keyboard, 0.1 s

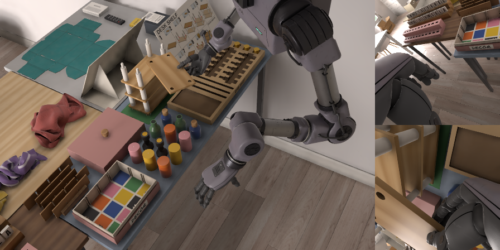R -141 1131 1329, -85 -13 -52, -18 98 4, 4, tips 15 37 124, 21 56 125, 5 55 125, -12 42 57, -28 40 51. L -7 1055 671, 8 100 -4, 97 -7 23, 96, tips 15 12 123, 26 -105 124, 5 -106 125, -16 -106 122, -40 -102 103. Base. Camera 1377, -7 75 66, 100 9 0

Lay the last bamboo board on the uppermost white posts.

R> a12 r13 w5 e6 j2 x4
